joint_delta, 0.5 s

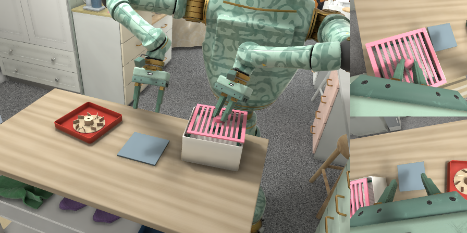R joints 116 63 -121 127 -141 70 51, 482 -248 158, 51 3 -86, 8 -100 1, 64. L joints 103 13 -106 121 -151 86 65, 412 -17 138, 47 -24 -85, -45 -89 1, 22. Torso joints 313. Base. Camera 1261 97 693, -79 -25 -56, -32 95 3

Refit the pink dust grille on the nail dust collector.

R500500500500499500501500 L499493500503497507506497 B500500500
